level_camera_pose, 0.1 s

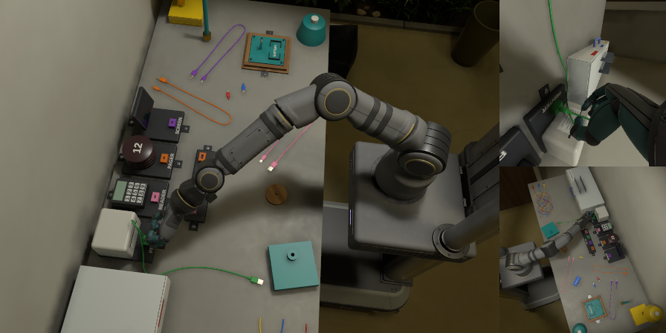R -203 970 303, -76 64 10, -13 -1 -99, 7, tips 15 26 90, 15 54 91, 6 36 62. Base. Camera 1047, 4 90 44, 100 -4 0
R449742326424564510487499401007t500500500i500500500m500500500 B500500500

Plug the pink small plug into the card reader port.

R461736336434573518472499404007m500500501
